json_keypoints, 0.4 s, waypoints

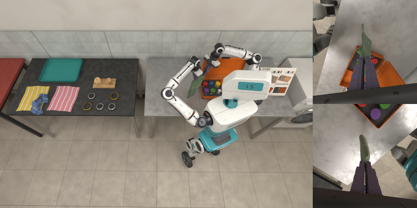R 428 -24 375, -5 27 -96, -98 -18 0, 4. L 412 66 375, 4 -27 -96, 98 18 -1, 5. Base. Camera -279 706 1530, 45 -18 -87, -39 -92 -1
{"right": {"points": [434.1, -56.5, 490.6, 440.0, -22.3, 375.1, 416.4, -26.5, 375.1]}, "left": {"points": [407.3, 98.8, 490.3, 424.4, 68.5, 374.8, 400.3, 64.2, 374.9]}, "base": [0.0, 0.0, 0.000]}

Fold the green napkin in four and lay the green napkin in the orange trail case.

{"right": {"points": [434.6, -58.3, 490.6, 441.6, -23.8, 375.2, 415.9, -28.4, 375.2]}, "left": {"points": [408.2, 97.2, 490.4, 425.9, 66.9, 374.9, 400.4, 62.5, 375.1]}, "base": [6.0, -0.2, -0.145]}
